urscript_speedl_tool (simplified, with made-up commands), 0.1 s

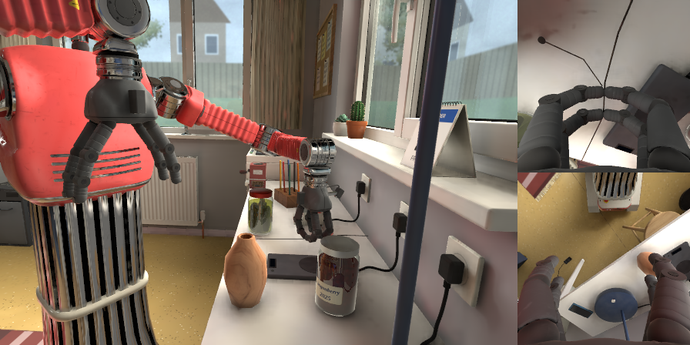R -198 110 444, 0 100 0, 64 0 77, 126, tips 18 -74 147, 18 74 147, -18 74 147, -18 -74 147. L 150 335 748, 0 100 0, 38 0 -92, 0, tips 18 8 130, 18 -7 130, -18 -7 130, -18 7 130. Camera 363, 0 20 98, 100 -2 0

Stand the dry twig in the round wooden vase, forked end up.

right: speedl(in_tool([0.000, 0.000, 0.000, 0.00, 0.00, 0.00]), a=5)
right: rq_move(0)
right: set_thumb([0.000, 0.000, 0.000])
right: set_index([0.000, 0.000, 0.000])
right: set_middle([0.000, 0.000, 0.000])
right: set_ring([0.000, 0.000, 0.000])
left: speedl(in_tool([-0.032, 0.000, -0.050, -0.05, 0.24, 0.09]), a=5)
left: rq_move(255)
left: set_thumb([0.000, 0.000, 0.000])
left: set_index([0.000, 0.000, 0.000])
left: set_middle([0.000, 0.000, 0.000])
left: set_ring([0.000, 0.000, 0.000])
